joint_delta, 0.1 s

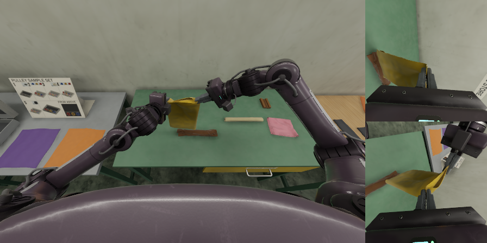R joints 44 48 -32 114 -72 -1 154, 499 -71 1253, 26 72 -64, 17 62 77, 2. L joints 19 42 -44 136 1 -69 -39, 503 69 1248, 86 -21 -47, 46 -8 88, 3. Torso joints 944. Base. Head 0 56. Camera 127 0 1642, 56 0 -83, 0 -100 0

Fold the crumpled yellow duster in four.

R500500500499500500499498 L501499500499499500499499 B481444499
